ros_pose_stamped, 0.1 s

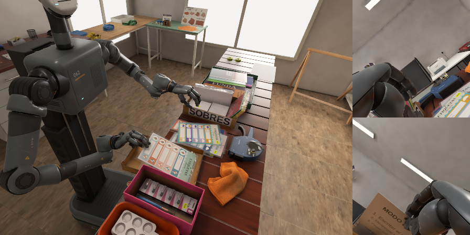R 427 -104 1027, 96 -5 -27, 27 -1 96, 0, tips 16 42 122, 24 54 124, 6 54 124, -13 42 56. L 576 193 1083, 64 -9 -76, -75 11 -65, 30, tips 17 -23 124, 26 -70 125, 6 -70 125, -13 -40 67. Base. Camera 685 -645 1662, -18 76 -63, 96 27 4
right_pose: {position: {x: 0.4265, y: -0.1041, z: 1.0274}, orientation: {x: 0.576, y: 0.548, z: 0.415, w: 0.442}}
right_gripper: {position: 0.0000}
right_thumb: {thumb_x: 0.0164, thumb_y: 0.0421, thumb_z: 0.1222}
right_index: {index_x: 0.0241, index_y: 0.0541, index_z: 0.1240}
right_middle: {middle_x: 0.0056, middle_y: 0.0537, middle_z: 0.1236}
right_ring: {ring_x: -0.0135, ring_y: 0.0422, ring_z: 0.0564}
left_pose: {position: {x: 0.5757, y: 0.1928, z: 1.0826}, orientation: {x: -0.614, y: 0.709, z: -0.261, w: 0.227}}
left_gripper: {position: 0.0302}
left_thumb: {thumb_x: 0.0171, thumb_y: -0.0233, thumb_z: 0.1242}
left_index: {index_x: 0.0256, index_y: -0.0698, index_z: 0.1249}
left_middle: {middle_x: 0.0056, middle_y: -0.0702, middle_z: 0.1249}
left_ring: {ring_x: -0.0131, ring_y: -0.0400, ring_z: 0.0665}
base: {forward: 0.0000, left: 0.0000, turn_left: 0.000}

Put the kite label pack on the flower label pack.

right_pose: {position: {x: 0.4252, y: -0.1043, z: 1.0168}, orientation: {x: 0.597, y: 0.567, z: 0.390, w: 0.413}}
right_thumb: {thumb_x: 0.0213, thumb_y: 0.0690, thumb_z: 0.1083}
right_index: {index_x: 0.0232, index_y: 0.0393, index_z: 0.1173}
right_middle: {middle_x: 0.0056, middle_y: 0.0401, middle_z: 0.1160}
right_ring: {ring_x: -0.0134, ring_y: 0.0422, ring_z: 0.0563}
left_gripper: {position: 0.0303}
left_thumb: {thumb_x: 0.0170, thumb_y: -0.0234, thumb_z: 0.1242}
left_index: {index_x: 0.0256, index_y: -0.0696, index_z: 0.1250}
left_middle: {middle_x: 0.0056, middle_y: -0.0704, middle_z: 0.1249}
left_ring: {ring_x: -0.0132, ring_y: -0.0399, ring_z: 0.0666}
